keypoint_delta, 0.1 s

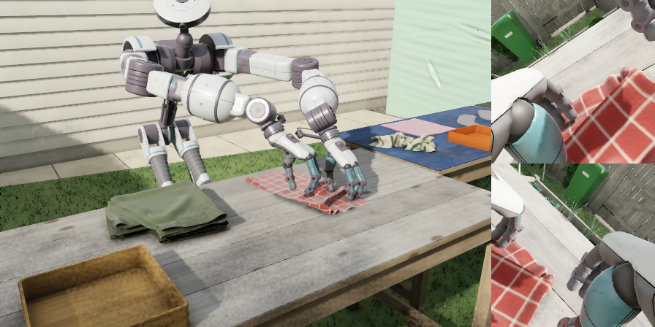R 158 498 1213, 6 99 -9, 76 -11 -64, 41, tips 22 27 153, 30 88 154, 6 88 155. L 302 561 1316, 3 100 -4, -58 5 82, 70, tips 22 -13 153, 30 -103 154, 6 -103 154. Base. Camera 1383, -1 33 94, 100 2 0

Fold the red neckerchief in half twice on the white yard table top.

R500500500504499498497500503t500499500i500501500m500500500 L498500503505500493496500505t500496500i500505500m500505500 B500500500
